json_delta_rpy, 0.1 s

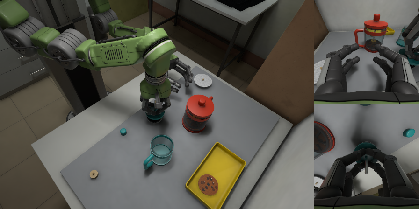R 578 3 74, 1 0 -100, -60 -80 -1, 0, tips 18 -8 145, 18 5 145, -18 8 145, -18 -5 146. L 580 151 87, 95 -21 -24, -21 -98 0, 36, tips 18 26 146, 18 -26 146, -18 -25 146, -18 26 146. Base. Camera 825 -265 600, -39 44 -81, 71 70 4

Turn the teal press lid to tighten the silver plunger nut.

{"right": {"position": {"x": -0.6, "y": -0.2, "z": 0.6}, "rotation": {"roll": 0.0, "pitch": -0.3, "yaw": -12.5}, "thumb": {"thumb_x": 0.0, "thumb_y": 6.9, "thumb_z": -3.5}, "index": {"index_x": 0.0, "index_y": -10.7, "index_z": -5.0}, "middle": {"middle_x": 0.0, "middle_y": -10.6, "middle_z": -5.3}, "ring": {"ring_x": 0.0, "ring_y": 9.9, "ring_z": -5.1}}}
